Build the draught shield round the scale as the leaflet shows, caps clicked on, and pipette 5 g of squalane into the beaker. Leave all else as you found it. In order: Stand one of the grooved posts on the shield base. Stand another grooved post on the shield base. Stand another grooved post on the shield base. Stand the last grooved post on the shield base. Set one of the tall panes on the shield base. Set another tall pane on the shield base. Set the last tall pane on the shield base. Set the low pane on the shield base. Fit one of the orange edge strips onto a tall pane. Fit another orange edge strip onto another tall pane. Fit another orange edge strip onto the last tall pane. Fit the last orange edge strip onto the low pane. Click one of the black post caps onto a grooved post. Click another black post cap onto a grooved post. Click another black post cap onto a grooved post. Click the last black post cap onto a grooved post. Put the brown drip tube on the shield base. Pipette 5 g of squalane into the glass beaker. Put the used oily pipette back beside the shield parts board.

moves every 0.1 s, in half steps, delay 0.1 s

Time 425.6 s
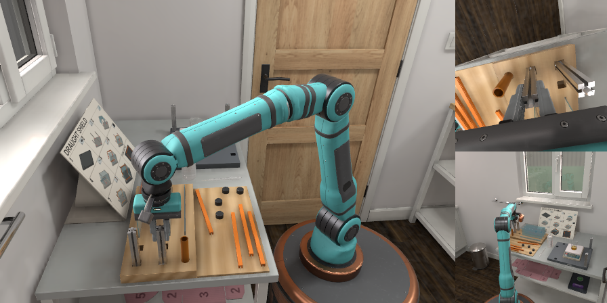C531 R455667415500600500400500491020

R502400524
R500390548
R498394570
R496402586
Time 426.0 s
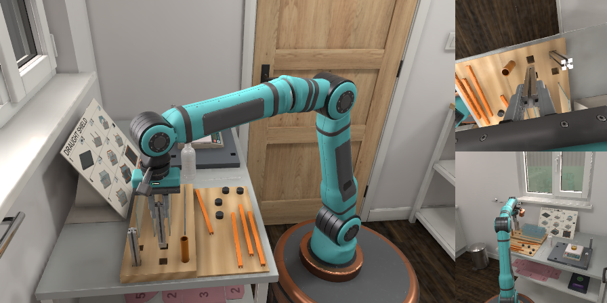C531 R455651421500600500400500491020

R496412596
R495436606
R496458618
R495480626
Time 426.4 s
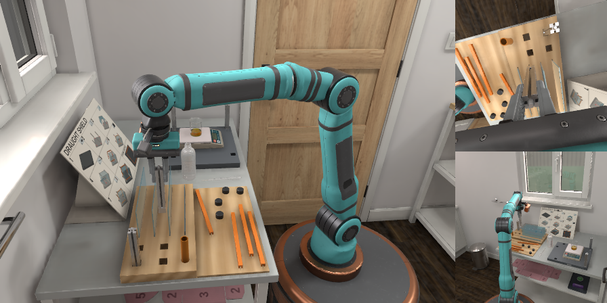C531 R453637439500600500400500491020

R495490628
R495494630
R495496630
R495498630
